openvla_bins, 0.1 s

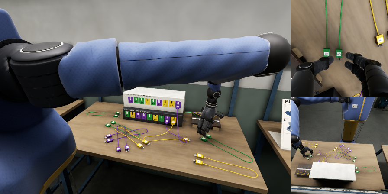R 379 217 1023, -4 92 40, -76 23 -61, 33, tips 0 -28 177, 15 27 178, -15 27 178. Base. Camera 667, -2 -92 -38

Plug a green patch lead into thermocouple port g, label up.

128 128 128 128 128 128 55 128 128 128 128 128 128 128 128 128 128 128 128
